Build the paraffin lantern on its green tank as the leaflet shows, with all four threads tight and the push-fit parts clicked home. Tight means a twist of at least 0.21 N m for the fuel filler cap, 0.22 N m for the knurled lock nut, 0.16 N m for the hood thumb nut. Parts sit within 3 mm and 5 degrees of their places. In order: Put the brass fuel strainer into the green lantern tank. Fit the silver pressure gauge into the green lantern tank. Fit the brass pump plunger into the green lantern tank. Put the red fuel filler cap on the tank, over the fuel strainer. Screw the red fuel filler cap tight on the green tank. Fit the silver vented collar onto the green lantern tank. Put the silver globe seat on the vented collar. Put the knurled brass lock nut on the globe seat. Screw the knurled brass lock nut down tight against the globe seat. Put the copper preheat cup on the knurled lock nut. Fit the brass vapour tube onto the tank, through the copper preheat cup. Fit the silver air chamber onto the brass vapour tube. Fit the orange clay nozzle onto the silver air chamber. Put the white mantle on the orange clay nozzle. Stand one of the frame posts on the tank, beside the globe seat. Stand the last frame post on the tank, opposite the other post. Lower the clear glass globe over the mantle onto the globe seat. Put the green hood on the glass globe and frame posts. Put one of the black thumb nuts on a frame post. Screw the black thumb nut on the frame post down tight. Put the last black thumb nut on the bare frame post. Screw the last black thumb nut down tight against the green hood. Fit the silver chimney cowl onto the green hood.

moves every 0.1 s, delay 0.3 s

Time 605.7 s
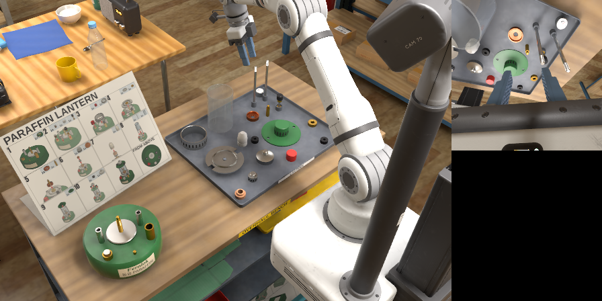C544 R526712583527595485548501588044e550637511

R515524527500508500500
R513538524
R509549516501501500500
R504555507
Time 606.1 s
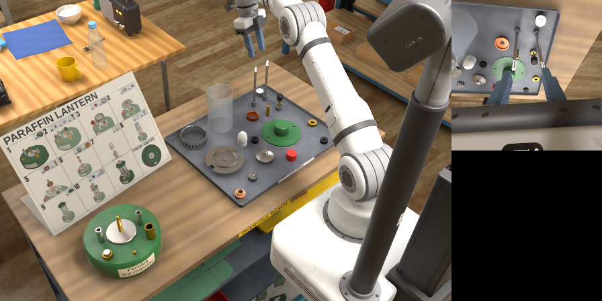C544 R533717596522595479568500573044e552652521

R501555503
R500549501
R500540500500500500500
R501528499
